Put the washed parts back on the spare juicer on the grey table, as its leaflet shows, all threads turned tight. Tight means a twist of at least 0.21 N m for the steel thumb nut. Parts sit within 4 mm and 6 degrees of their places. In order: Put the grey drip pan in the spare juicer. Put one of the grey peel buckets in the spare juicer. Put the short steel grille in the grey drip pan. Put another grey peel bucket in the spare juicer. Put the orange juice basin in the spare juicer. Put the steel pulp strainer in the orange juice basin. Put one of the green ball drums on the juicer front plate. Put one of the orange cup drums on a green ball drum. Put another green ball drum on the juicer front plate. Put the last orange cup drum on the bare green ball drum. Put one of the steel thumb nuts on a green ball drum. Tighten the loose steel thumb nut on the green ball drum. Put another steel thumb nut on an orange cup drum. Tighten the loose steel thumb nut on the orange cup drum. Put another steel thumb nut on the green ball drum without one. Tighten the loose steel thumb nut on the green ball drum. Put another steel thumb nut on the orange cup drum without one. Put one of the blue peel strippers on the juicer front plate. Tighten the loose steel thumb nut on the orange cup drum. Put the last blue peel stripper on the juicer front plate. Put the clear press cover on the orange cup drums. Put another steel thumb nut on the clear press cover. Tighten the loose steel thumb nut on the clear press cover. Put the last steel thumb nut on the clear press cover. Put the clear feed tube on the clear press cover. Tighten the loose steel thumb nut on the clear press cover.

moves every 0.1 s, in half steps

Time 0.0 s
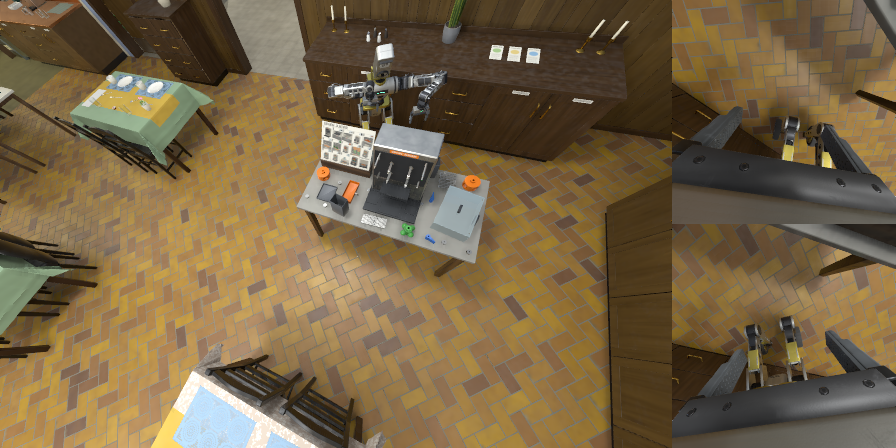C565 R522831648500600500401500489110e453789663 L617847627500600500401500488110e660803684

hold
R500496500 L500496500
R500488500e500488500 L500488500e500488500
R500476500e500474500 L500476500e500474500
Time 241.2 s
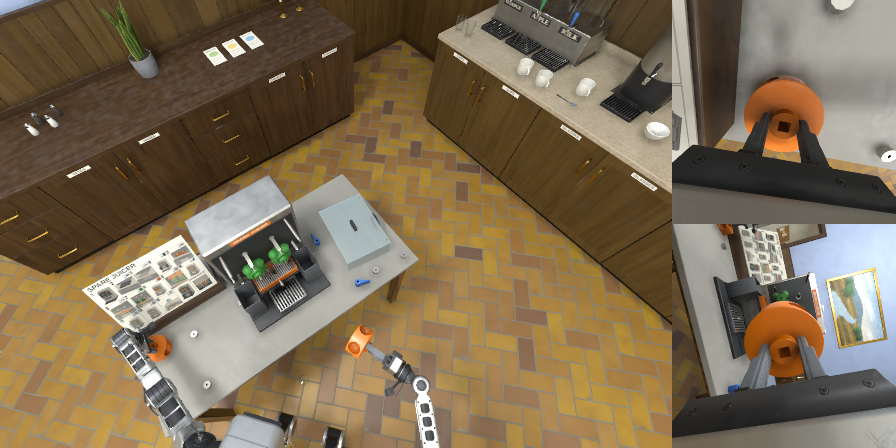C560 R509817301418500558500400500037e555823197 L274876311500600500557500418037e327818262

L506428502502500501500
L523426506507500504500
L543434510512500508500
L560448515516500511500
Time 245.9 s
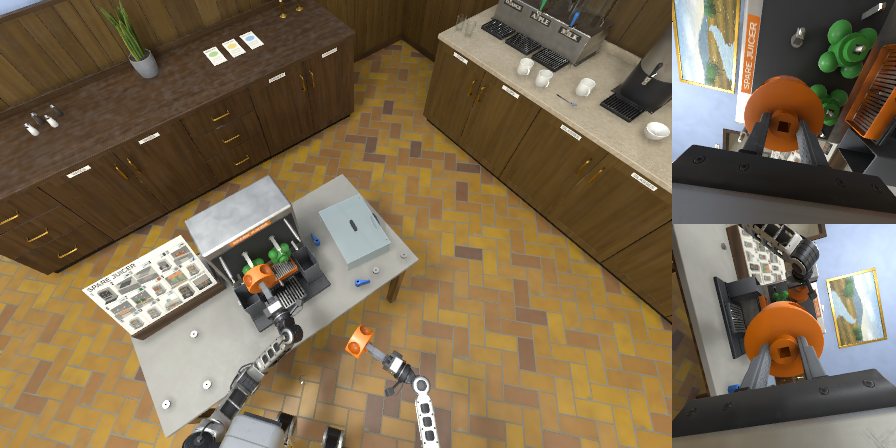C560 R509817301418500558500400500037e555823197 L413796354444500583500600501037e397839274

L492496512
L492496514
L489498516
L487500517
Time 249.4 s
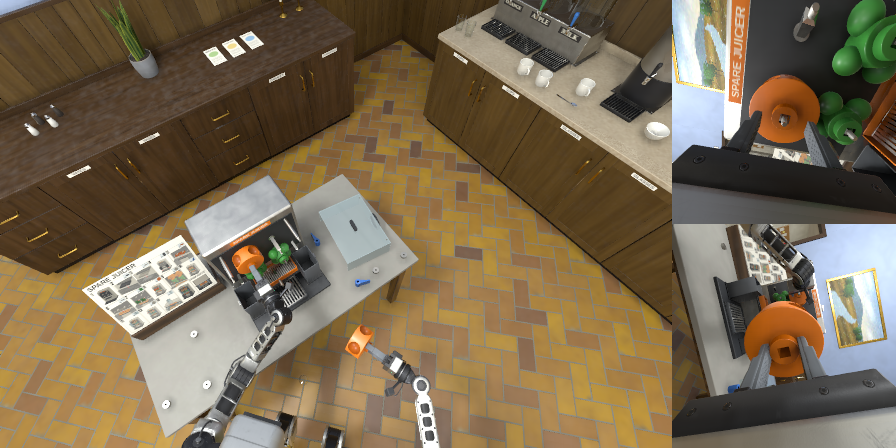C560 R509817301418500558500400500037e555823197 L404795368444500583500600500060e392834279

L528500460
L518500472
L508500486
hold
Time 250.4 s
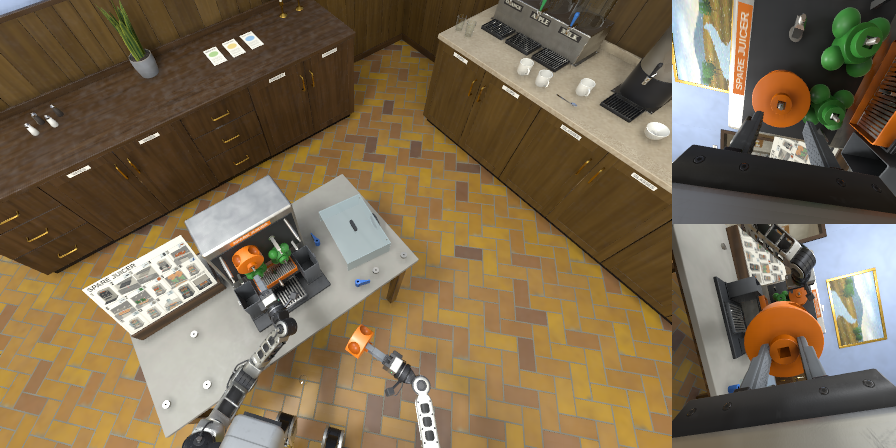C560 R509817301418500558500400500037e555823197 L408798358444502583502600499056e394839275

L513546414497500489500
L515552402495498488500
L509552401495498488500
L492554417493498481500
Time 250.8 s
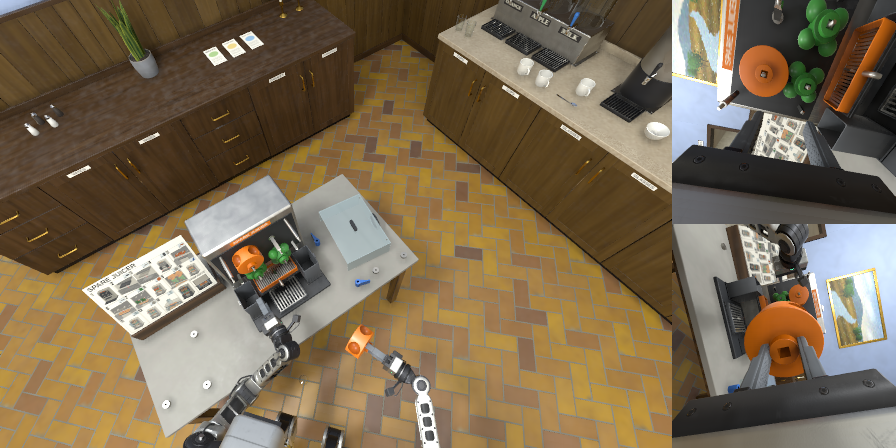C560 R509817301418500557500400500037e555823197 L411808338444509583510599496056e394849262

L470556438489496474500e499536437
L439558466486494467500e500532440
L414562487484492460500
L403562498481490457500
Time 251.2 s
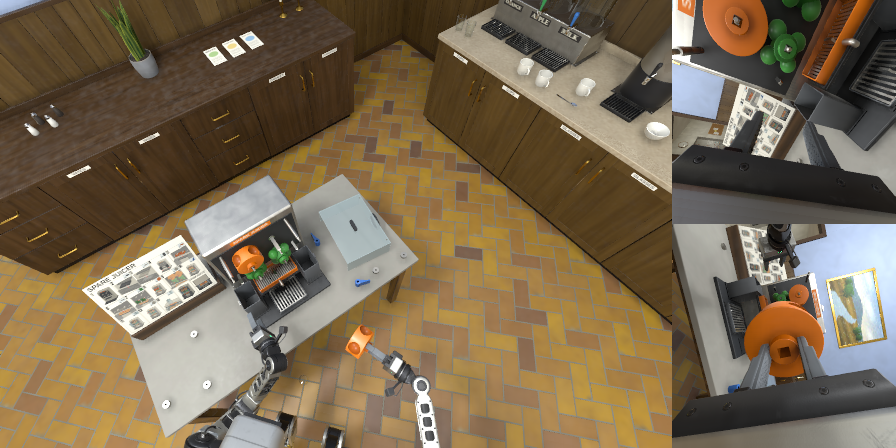C560 R509817301418500558500400500037e555823197 L398821329447531579535593487056e392856250

L401560499481488457500
L401558499481486457500
L401558497478486459500
L403558498478484461500
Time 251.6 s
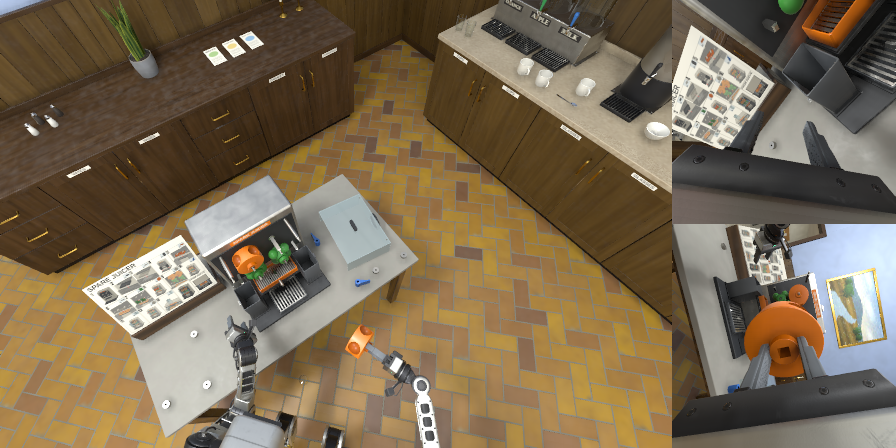C560 R509817301418500558500400500037e555823197 L376835329455559567564574478056e389857247

L403558498478482461500
L404558496477480463500
L402556496477478464500
L402554496475476464500
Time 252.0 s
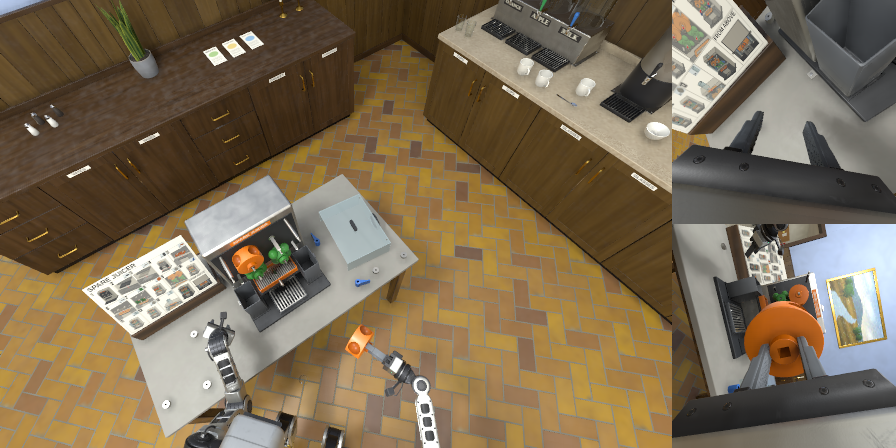C560 R509817301418500558500400500037e555823197 L355847329467581549585548479056e386855253

L404554496474476466500
L404554496474476468500
L402554494473474470500
L404552494473474472500
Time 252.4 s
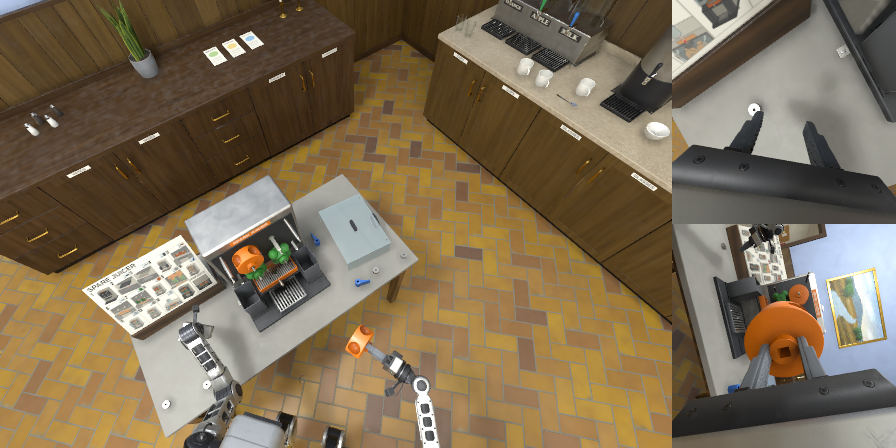C560 R509817301418500558500400500037e555823197 L333860328483595526597520489056e375849264

L406552495470474473500
L414552495473476478500
L426554496478480483500
L453558497484486491500
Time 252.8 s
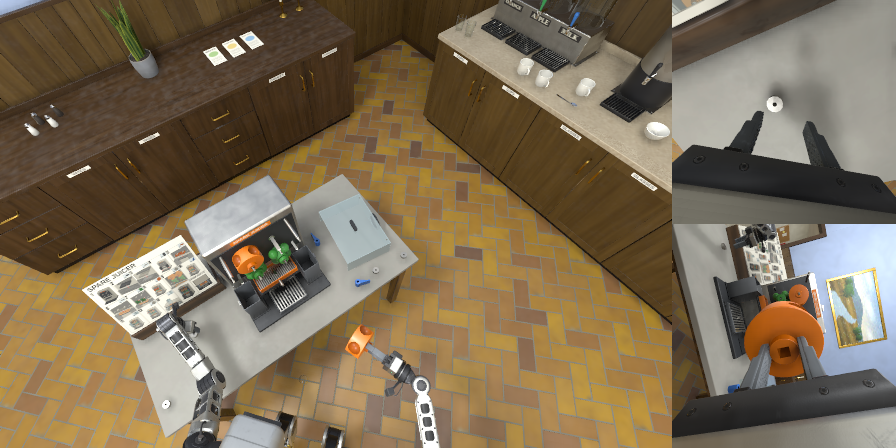C560 R509817301418500558500400500037e555823197 L315872327499600504600501505056e360838272

L478560498492494498500
L492550498498498501500
L496536499
L498518499
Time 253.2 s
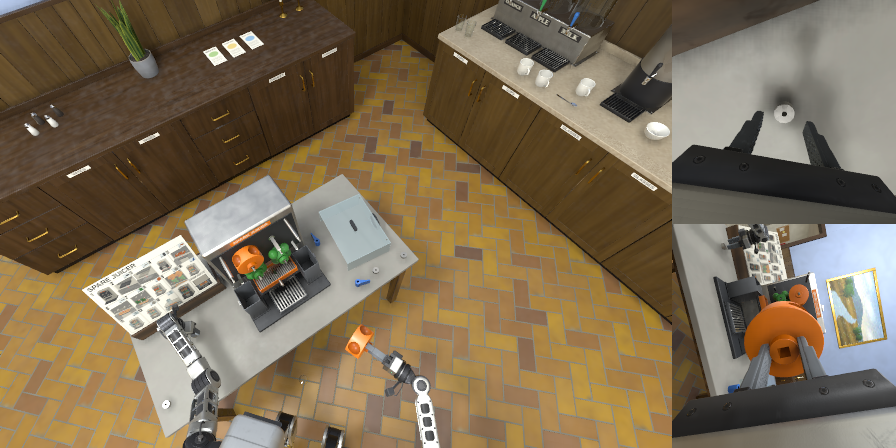C560 R509817301418500558500400500037e555823197 L312883326500600500600500508056e358837272

hold
hold
L501508502
L501518502
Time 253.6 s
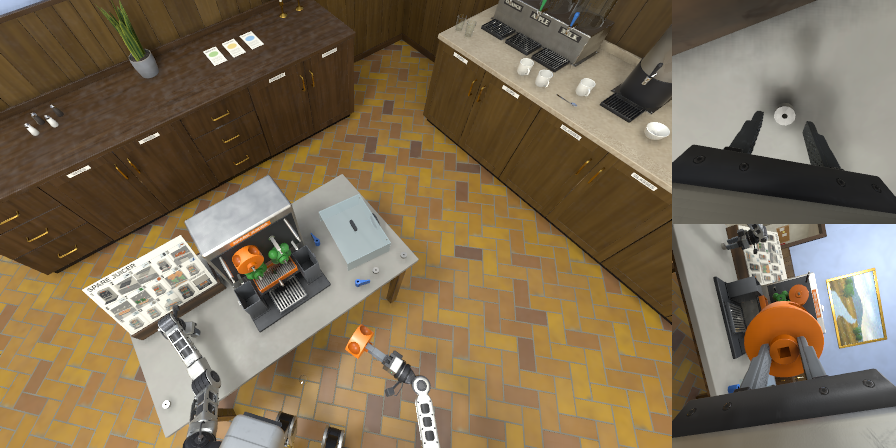C560 R509817301418500558500400500037e555823197 L312884326500600500600500508056e358838271

L501528502
L500532500
L500526500
L500514500
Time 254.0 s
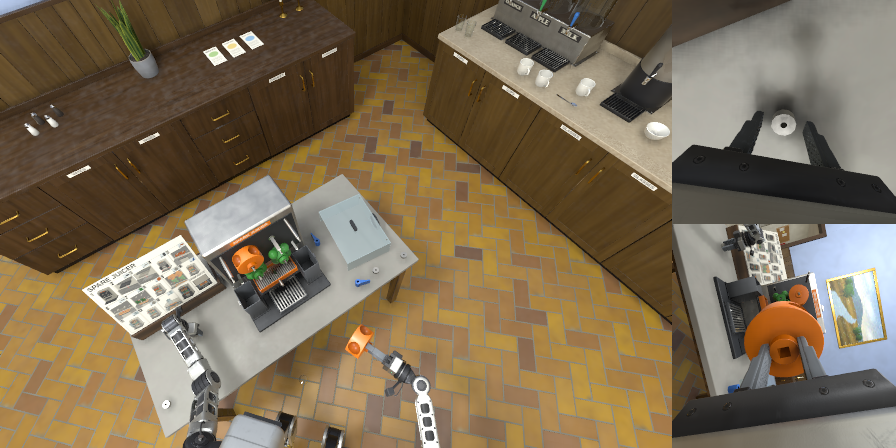C560 R509817301418500558500400500037e555823197 L312890327500600500600500508056e358838271

L500506500
hold
hold
L500500500500500500460
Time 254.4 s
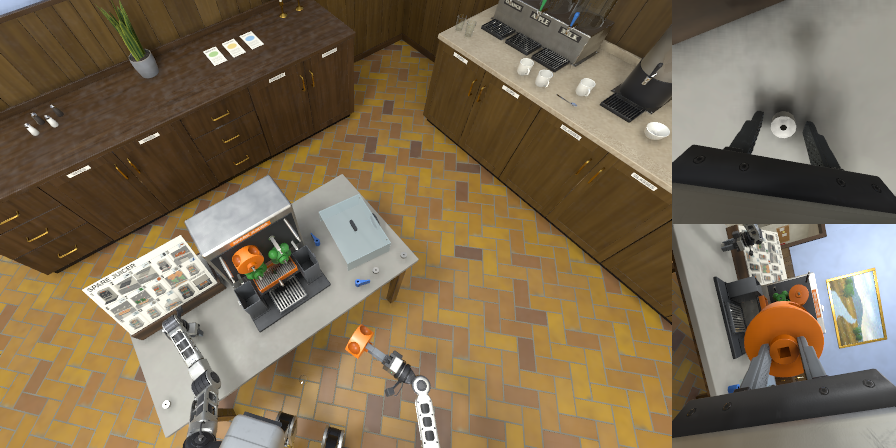C560 R509817301418500558500400500037e555823197 L312891327500600500600500508056e358838271

L500500500500500500460
L500500500500500500460
L500500500500500500490
L500498500500500500490
L500498500500500500490
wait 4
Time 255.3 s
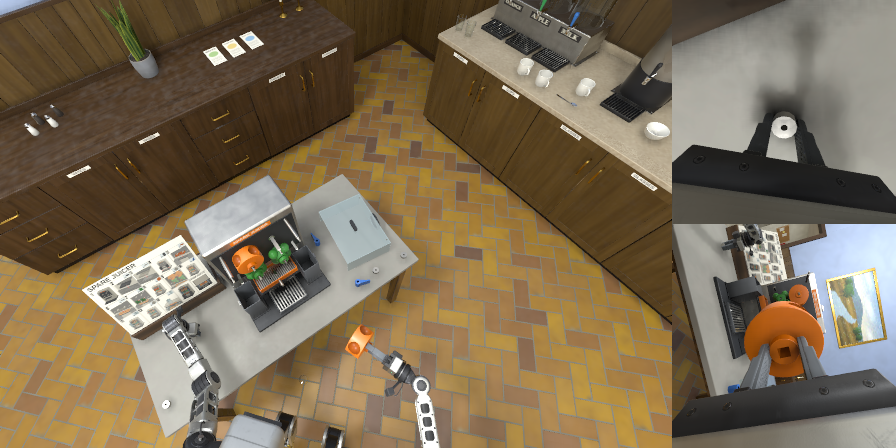C560 R509817301418500558500400500037e555823197 L312891327500600500600500508031e358838271

L500490500
L500474500
L498446501
L493422504501500502500
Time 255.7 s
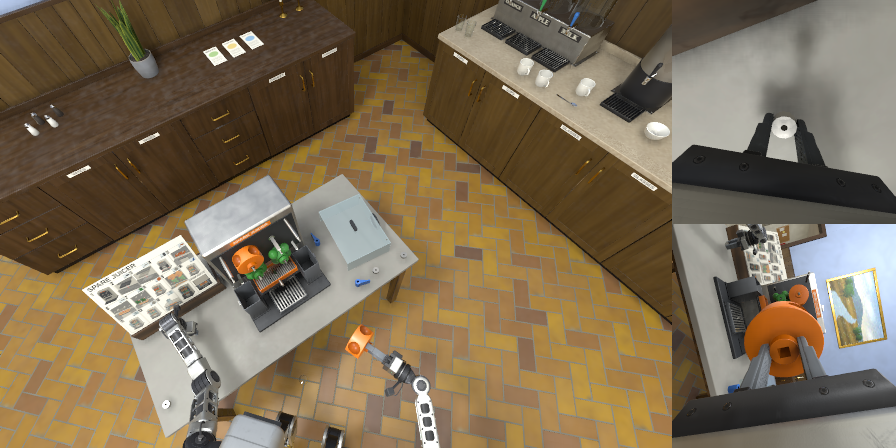C560 R509817301418500558500400500037e555823197 L312882327499600500600501508031e358837271

L480400513507502512500
L464386523513504522500
L449380534517504530500e488470522
L441378542519506534500e485464523
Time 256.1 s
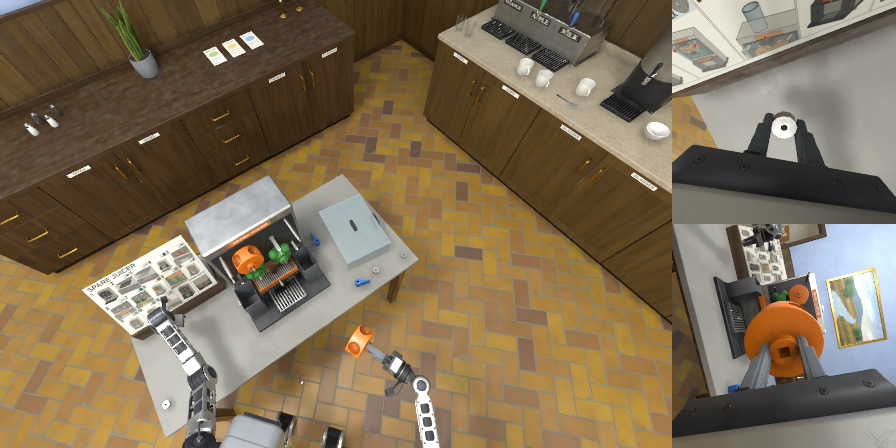C560 R509817301418500558500400500037e555823197 L303857333481598511598518506030e356833275

L436374544522506539500
L434372544522506541500
L436372543522506541500
L439372541520506541500
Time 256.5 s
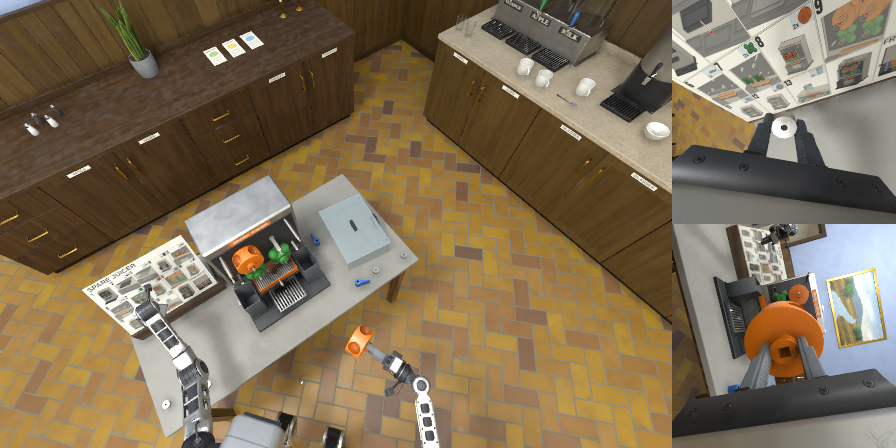C560 R509817301418500558500400500037e555823197 L289829343454584527588546507030e350824279

L444368530519504543500
L450364517517504542500
L458360501515502544500
L466356488512498545500
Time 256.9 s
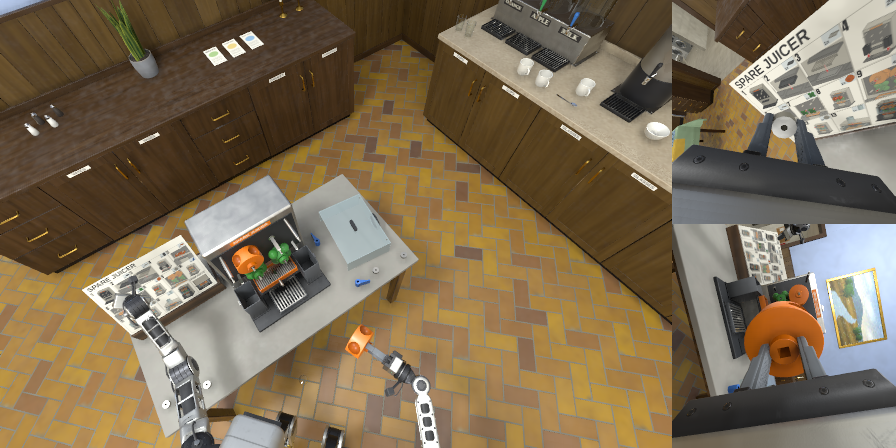C560 R509817301418500558500400500037e555823197 L278799345430561536569571512030e345815280

L469354483511498544500
L469354483509498544500
L470354481511498544500
L475354478511496544500e485460502
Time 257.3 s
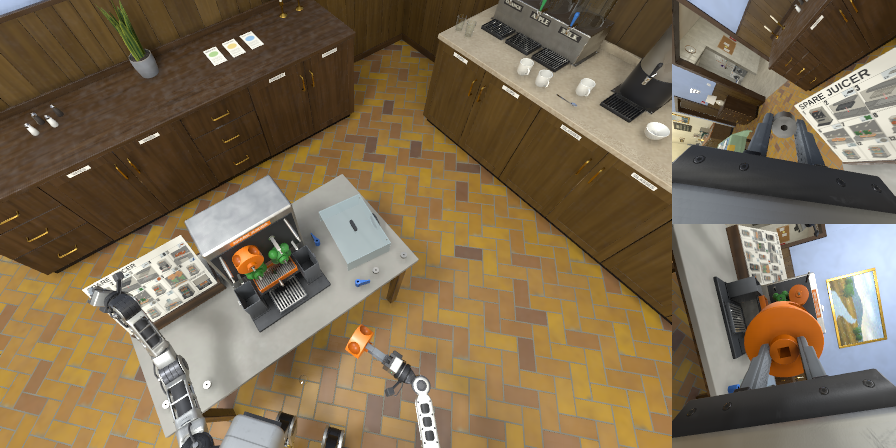C560 R509817301418500558500400500037e555823197 L272766341413532538541589519030e339806280

L487354472508494546500e485462500
L499356465503494549500
L512358456501492550500
L522360450501490550500
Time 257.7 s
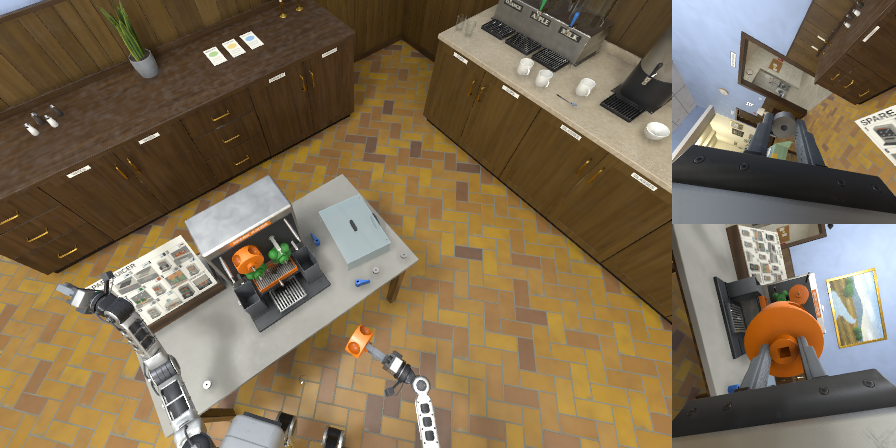C560 R509817301418500558500400500037e555823197 L273734333406498533506597522030e336798279

L527360449500488552500
L531362448498486551500
L545368450496484553500
L560374454493484556500
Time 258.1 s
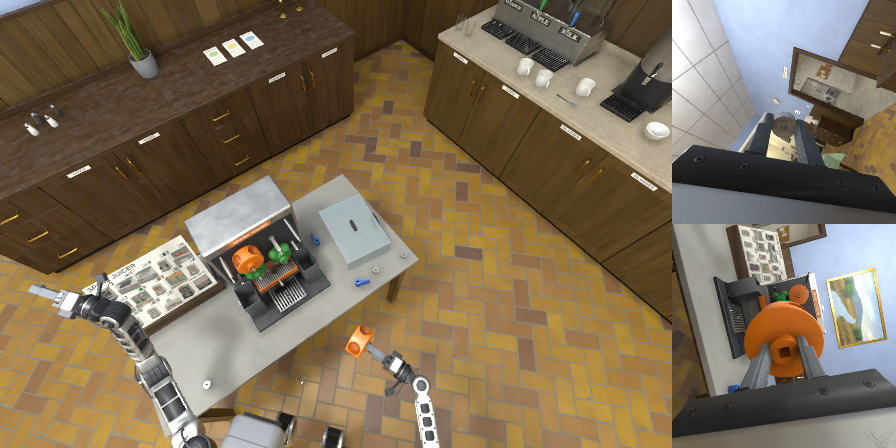C560 R509817301418500558500400500037e555823197 L281704321411461523465592518030e332791277

L582384460490482559500
L596392462487478561500
L608402470487476561500
L616416478487476561500
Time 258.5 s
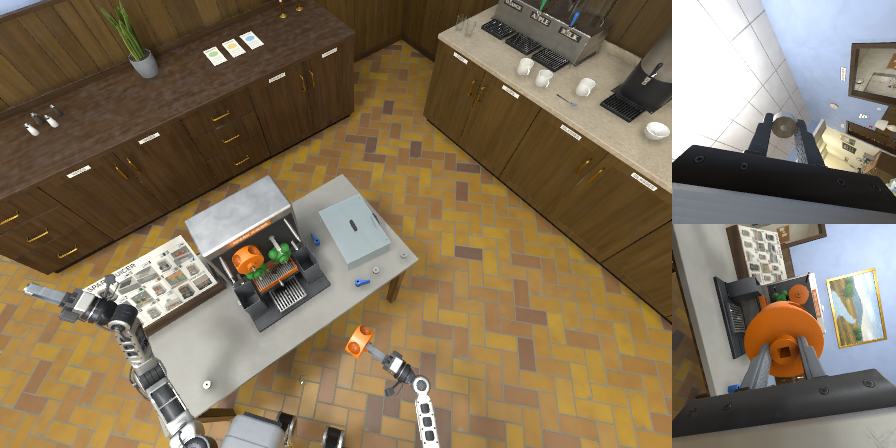C560 R509817301418500558500400500037e555823197 L303681314433427516426568500030e330787276

L628442496483476562500
L637466513479476561500
L644484526479476561500
L644500534479478561500
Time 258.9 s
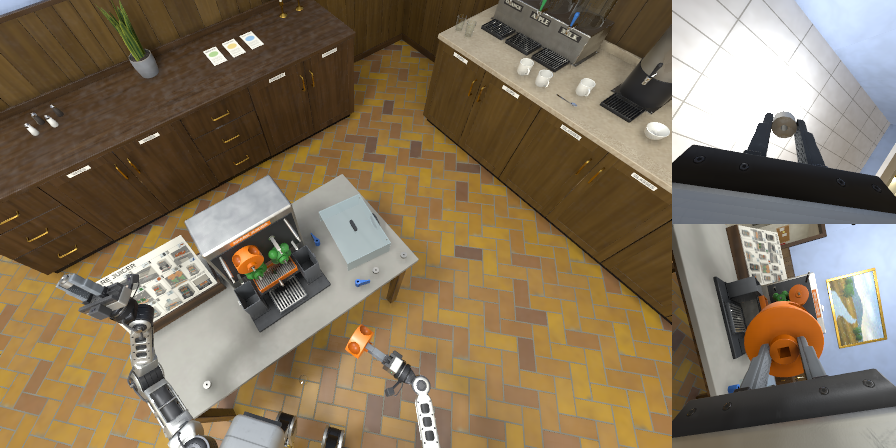C560 R509817301418500558500400500037e555823197 L334675317469407519406526477030e329786274

L636524542478480556500
L623548549479484552500e485506486
L615566557478486548500e484510483
L612578560479488546500
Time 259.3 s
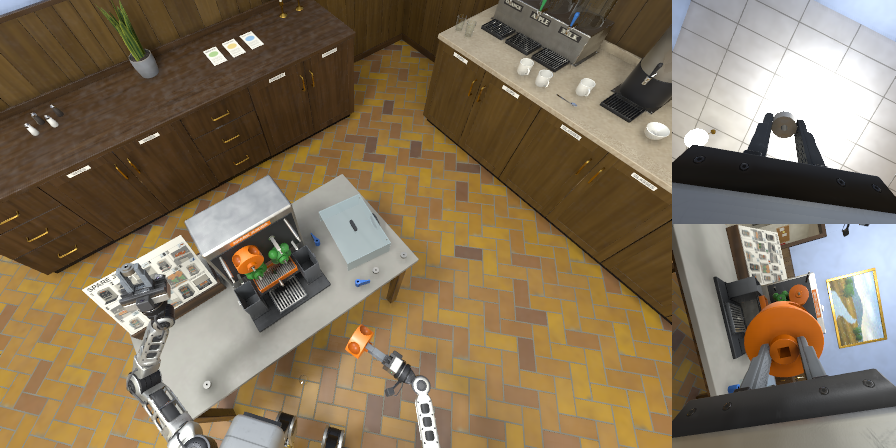C560 R509817301418500558500400500037e555823197 L362686329503406533408484464030e326788271

L609584557479490546500
L602592553479490544500
L589604545481492540500
L578616540479496538500
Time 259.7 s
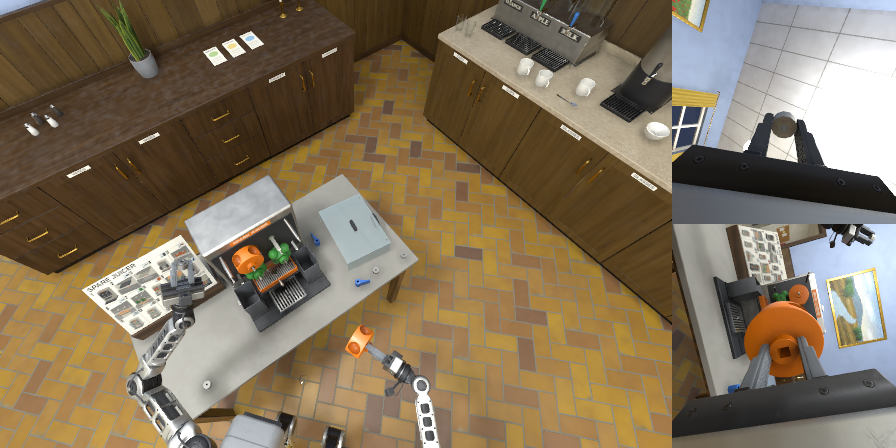C560 R509817301418500558500400500037e555823197 L383708340530418548421450464030e325791270

L569622536480498536500
L564626532480500534500
L564628532478500533500e491508487
L562628530478500533500e496506493
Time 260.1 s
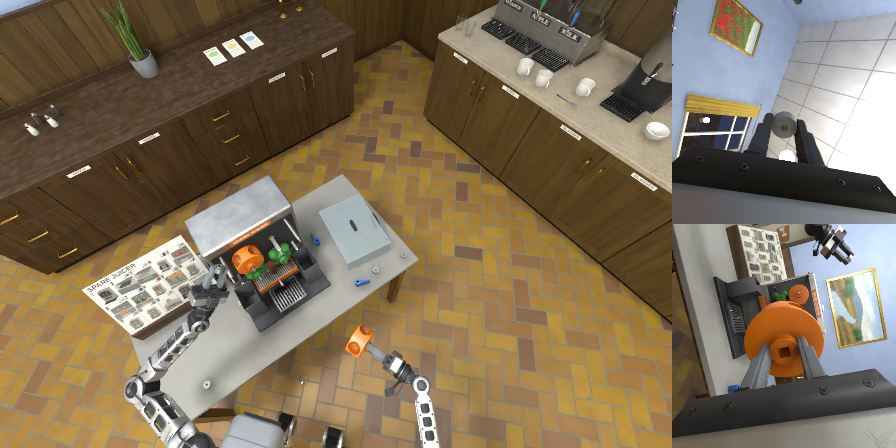C560 R509817301418500558500400500037e555823197 L397737347549437561438426473030e322794266

L557628520481502532500e496510493
L547628509481504530500
L535624495480506526500
L528624483479506523500
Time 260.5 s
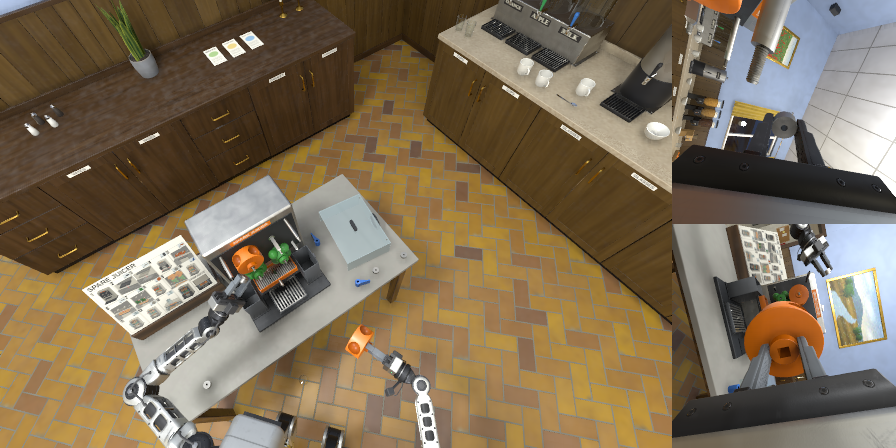C560 R509817301418500558500400500037e555823197 L407765348562459567455412487030e321797264

L525624478480506521500
L523622475480508521500
L523622475480508521500
L522622475480506521500
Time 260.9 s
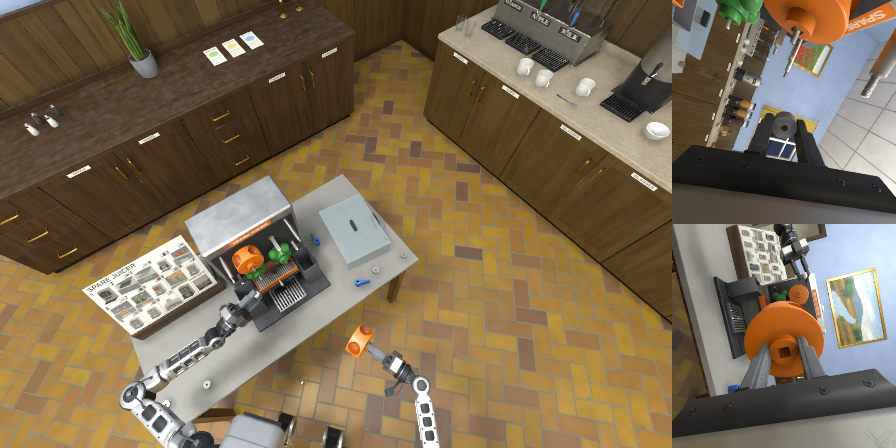C560 R509817301418500558500400500037e555823197 L412793343571480568470405503030e318798259

L522622475480506521500
L521616477480506519500
L516590481486506515500
L510560488490504512500
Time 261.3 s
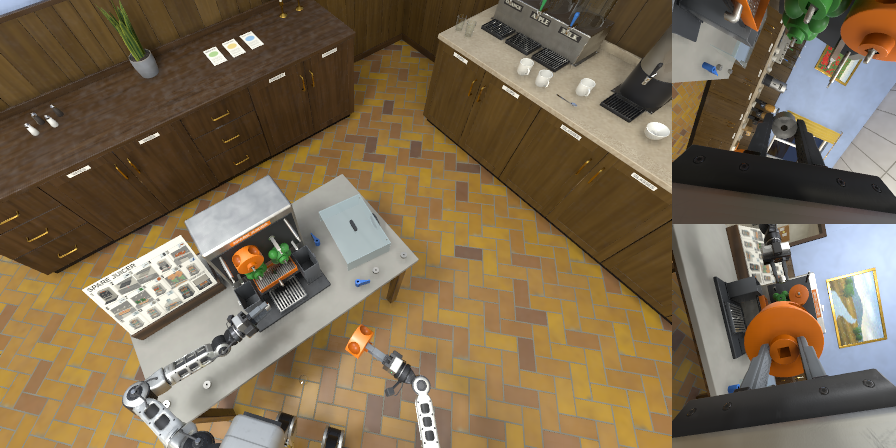C560 R509817301418500558500400500037e555823197 L416815338575498566483403517030e319801259

L506530493
L502508499498500501500
hold
hold
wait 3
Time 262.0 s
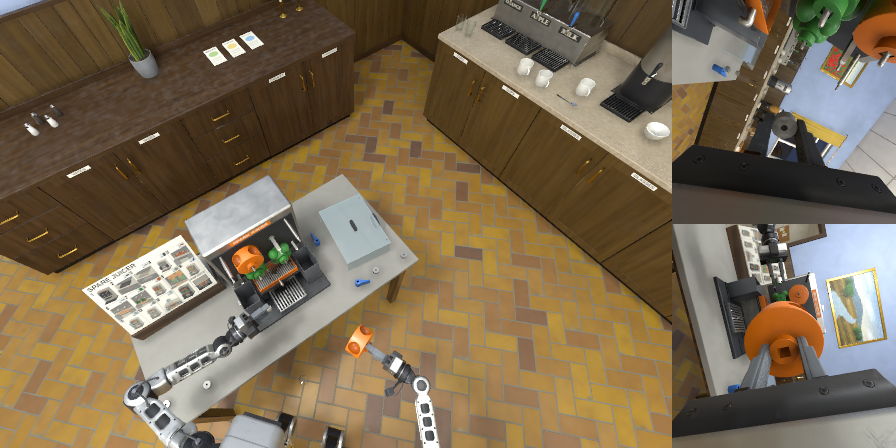C560 R509817301418500558500400500037e555823197 L417817338575501566485403519030e319802259

L498496501
hold
hold
hold
B500500504
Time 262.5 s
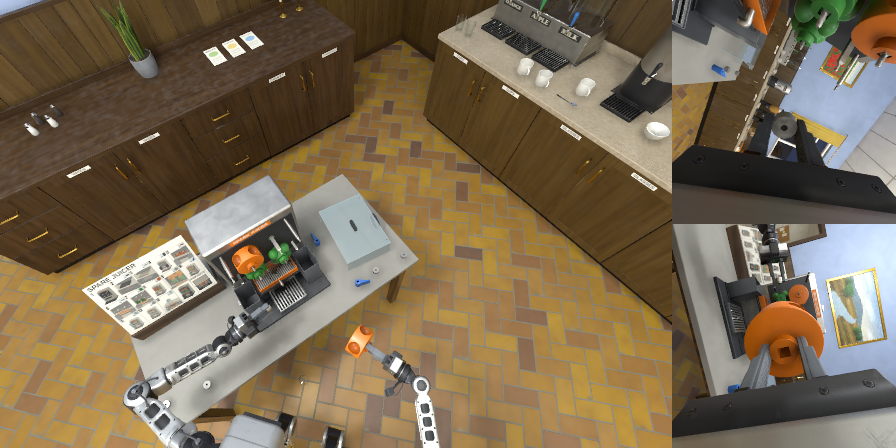C560 R509817301418500558500400500037e555823197 L416817338575501566485403518030e319802259

B500500516
B500500533
R498498501 L498500499 B500500549
B500500559
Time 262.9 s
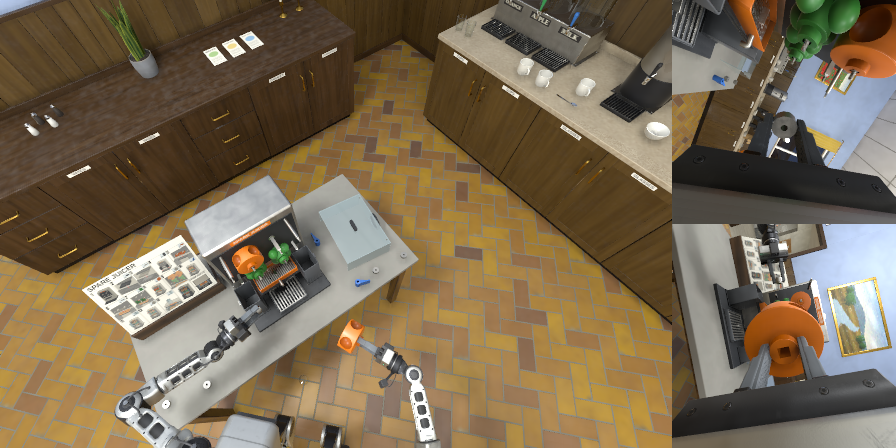C560 R499817307413500550500400500037e555823209 L403817336569501573483403517030e314802248

L498500499 B500500564
R498500499 B500500564
B500500559
B500500548
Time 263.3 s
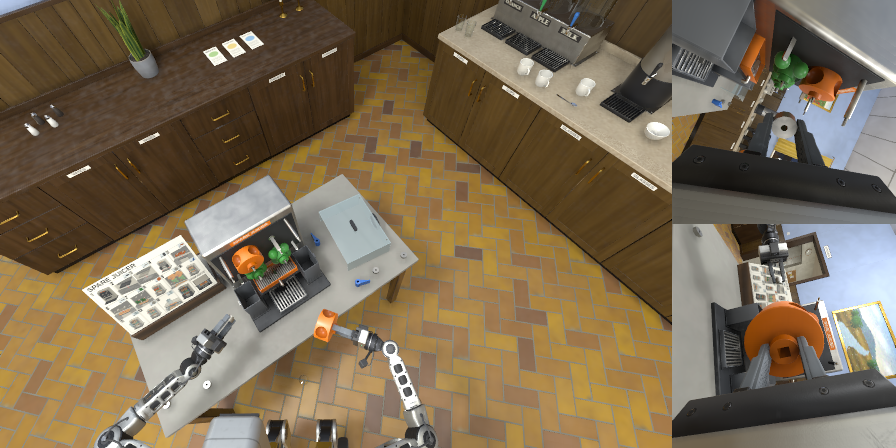C560 R476818318405500532500400500037e550823232 L377817328554501584480403513030e306802224

R502498499 B500500533
B500500516
R504498499 L504500501
hold
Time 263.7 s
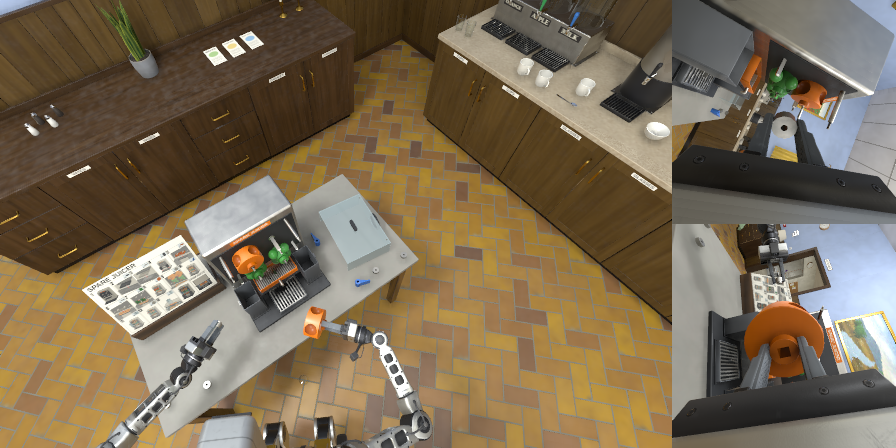C560 R468817320403500526500400500037e547823239 L369817324548501588479403512030e304802216

hold
hold
R494488515500512500500e496506501
R488474536500524500500e493510504
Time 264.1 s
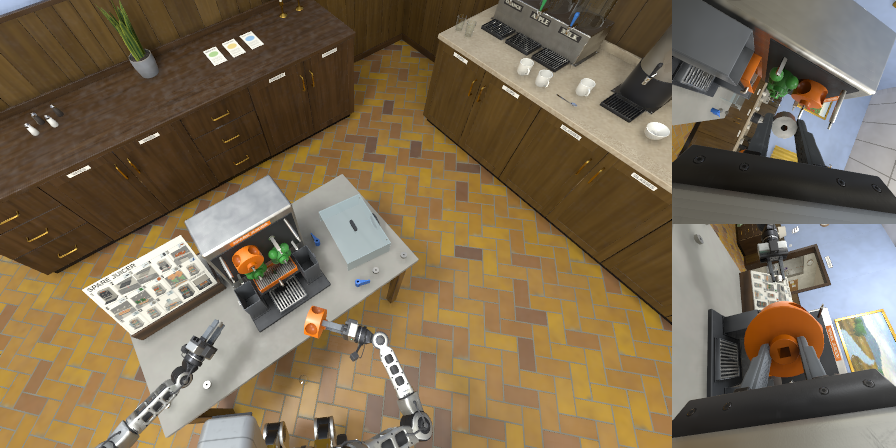C560 R468817322405500530500400500037e547823239 L369817324548501588479403512030e305802217

R481458559500540500500e490508514
R477446575501550502500e493494525
R482452557503538503500e496482528
R488470534501522502500e500478523
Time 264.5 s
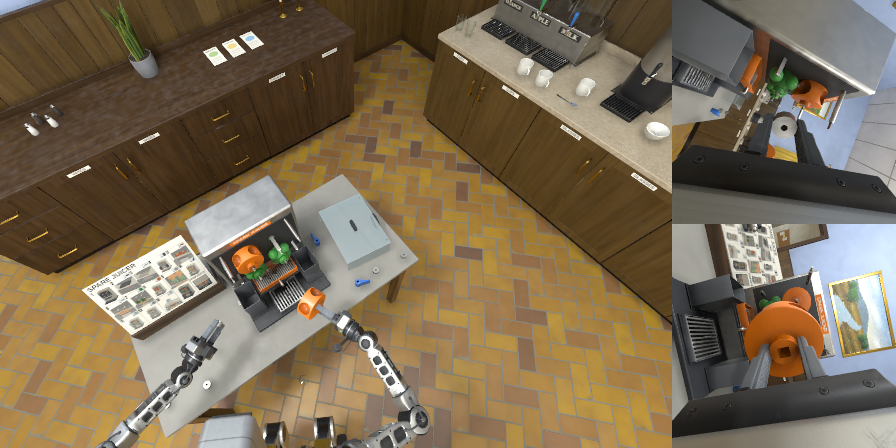C560 R464807335418500557500400500037e546822243 L369817324548501588479403512030e304802217

R489484524499514502500e500480521
R487486523502512501500e500478523
R487484523502512501500e502472523
R489484524500514500500e502470523
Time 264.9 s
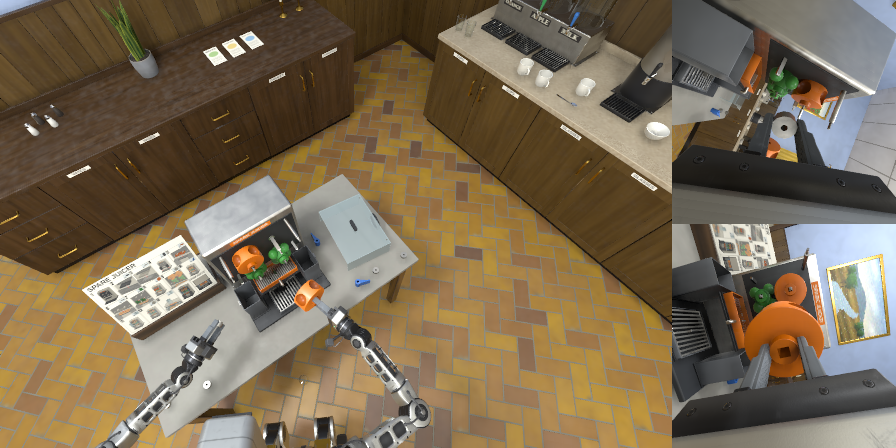C560 R461804341424500565500400500037e546816248 L369817324548501588479403512030e305802217

R488484522500512500500
R476480527501512502500
R464480542501514502500
R458480553501516502500
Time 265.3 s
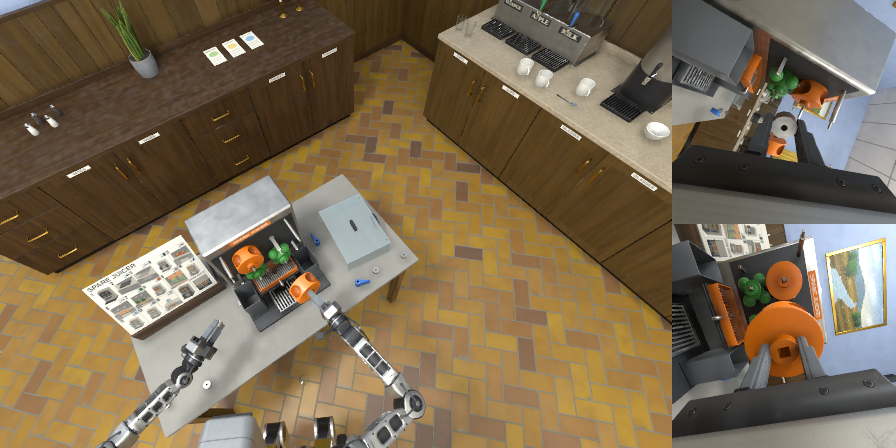C560 R456801348431500572500400500037e540819255 L369817324548501588479403512030e304802217

R454480560499518502500
R446478568500518500500
R441480571502516501500
R449486563502510501500
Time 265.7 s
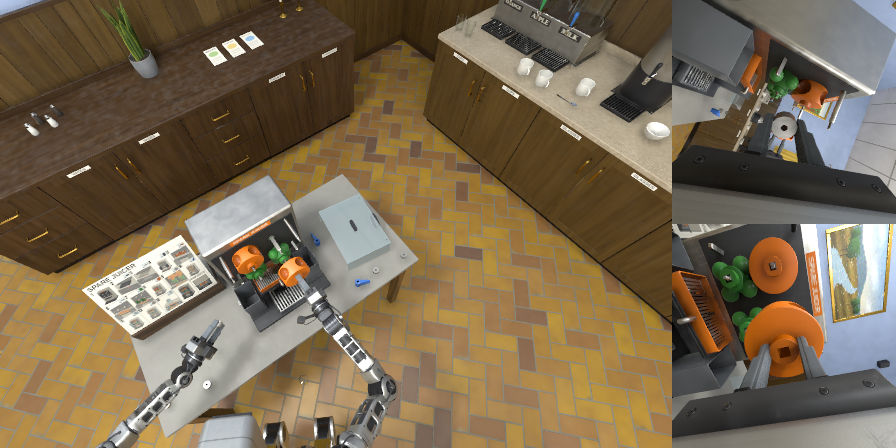C560 R444796362440499580501400500037e519827268 L369817324548501588479403512030e304802217

R464492548500506500500
R476496533
R486500519
hold
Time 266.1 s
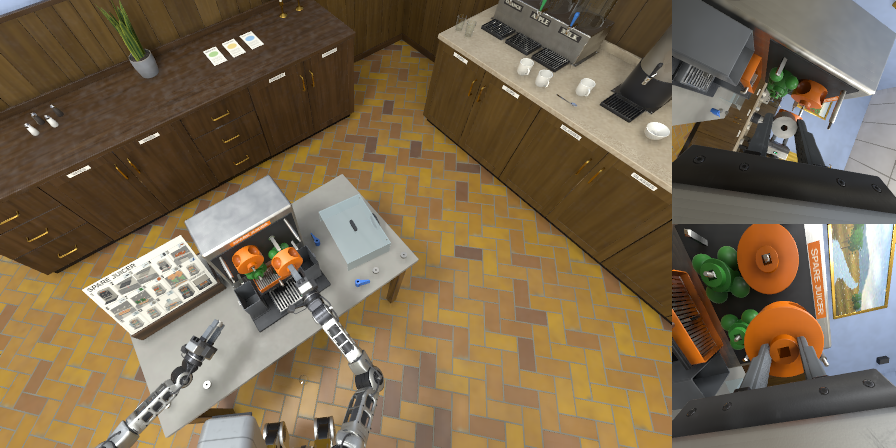C560 R438796370442500582500400500037e511825274 L369817324548501588479403512030e304802217

hold
R500498500
R500498500502500501500
hold
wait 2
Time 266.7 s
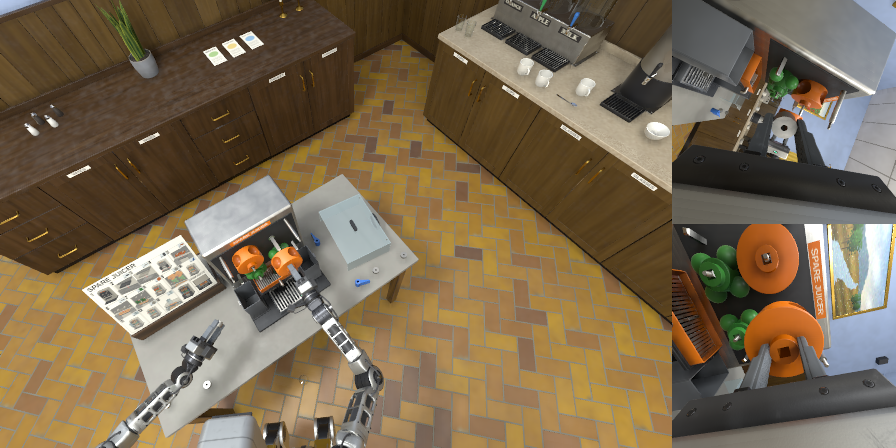C560 R438796370442500582500400500037e510825274 L369817324548501588479403512030e304802217

R499500502
R498500501
R495498503
R495498505
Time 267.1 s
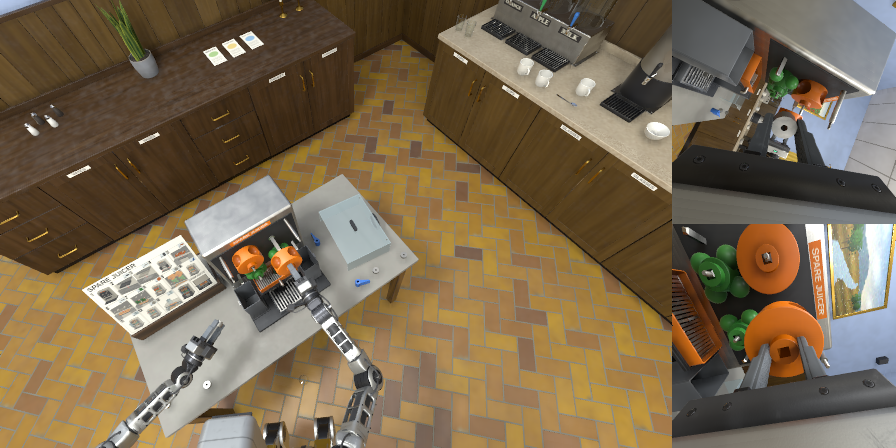C560 R437796371442500582500400500037e510825274 L369817324548501588479403512030e304802217

R493498509
R490498512
R489498516
R489498518
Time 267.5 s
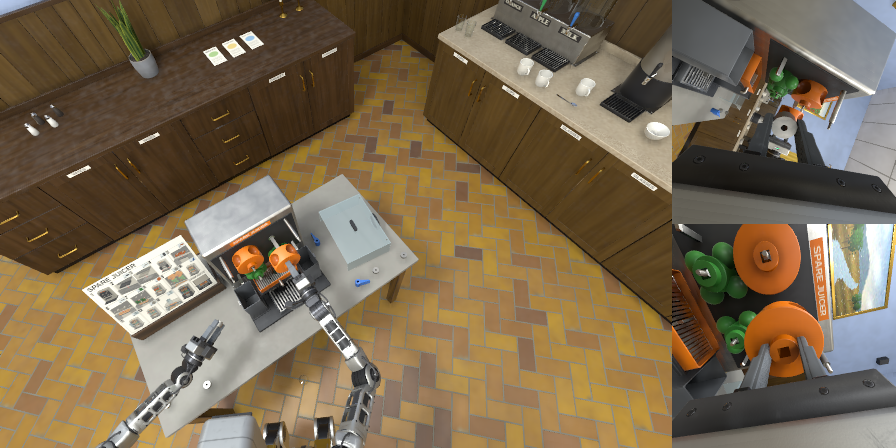C560 R435796374442500582500400500037e508824276 L369817324548501588479403512030e304802217

R487498517
R487498515
R490498514
R490498514
